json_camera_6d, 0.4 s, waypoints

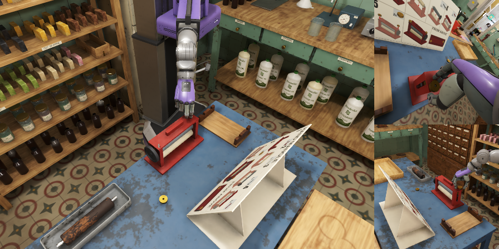R 6 -55 1034, -3 66 75, 0 75 -66, 37, tips 15 22 122, 23 73 123, 6 74 123, -9 31 77, -18 32 68. Base. Camera 852, 2 -69 -72
{"arm": {"position": [0.006, -0.055, 1.034], "rotation": [1.000, 0.016, 0.022, 0.003, 0.752, -0.659], "gripper": 0.037, "thumb": [0.015, 0.022, 0.122], "index": [0.023, 0.073, 0.123], "middle": [0.006, 0.074, 0.123], "ring": [-0.009, 0.031, 0.077], "little": [-0.018, 0.032, 0.068]}, "base": [0.000, 0.000, 0.000]}

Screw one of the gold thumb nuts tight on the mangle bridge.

{"arm": {"position": [0.006, -0.054, 1.033], "rotation": [0.620, -0.560, 0.550, 0.783, 0.484, -0.390], "gripper": 0.037, "thumb": [0.015, 0.022, 0.122], "index": [0.023, 0.073, 0.123], "middle": [0.006, 0.074, 0.123], "ring": [-0.009, 0.031, 0.077], "little": [-0.018, 0.032, 0.071]}, "base": [0.000, 0.000, 0.000]}
